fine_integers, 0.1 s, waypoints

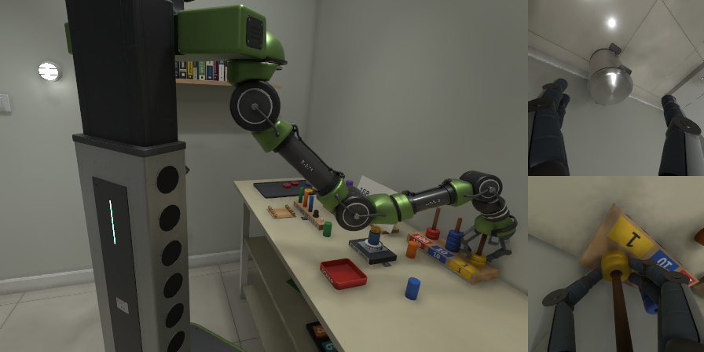R 436 -809 849, 26 6 -96, 0 100 6, 34, tips 0 -27 146, 12 25 147, -12 24 147. L 442 584 643, -15 26 -95, -95 23 21, 126, tips 0 75 145, 12 -74 147, -12 -74 147. Base. Camera -537 -591 1292, 84 46 -30, 49 -87 5
43583,-80868,84915,129,28772,892,3442,0,-2674,14562,1151,2507,14651,-1151,2448,14693,44182,58370,64347,-18698,24357,4633,12610,0,7518,14543,1151,-7409,14653,-1152,-7409,14653,0,0,0

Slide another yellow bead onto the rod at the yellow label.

42452,-80731,88036,129,28763,908,4064,0,-3034,14582,1152,2952,14671,-1151,2880,14707,44187,58374,64351,-18703,24365,4622,12610,0,7519,14542,1151,-7410,14652,-1151,-7410,14652,-6,-60,5
